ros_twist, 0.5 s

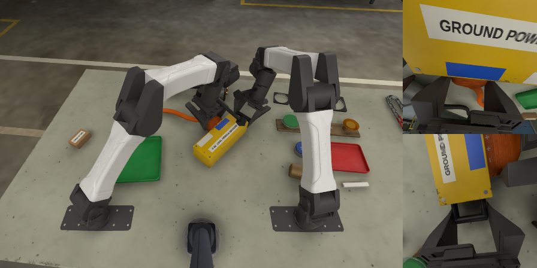R 406 -147 22, -33 28 -90, 67 74 -1, 63. L 391 -36 23, 15 16 -98, -69 73 1, 70. Camera -88 0 635, 58 0 -82, 1 -100 0

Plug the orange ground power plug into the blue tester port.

right_twist: {linear: {x: 0.014, y: 0.001, z: -0.001}, angular: {x: -0.02, y: 0.02, z: -0.13}}
right_gripper: {position: 0.052}
left_twist: {linear: {x: 0.001, y: 0.000, z: 0.000}, angular: {x: -0.01, y: 0.00, z: 0.13}}
left_gripper: {position: 0.059}
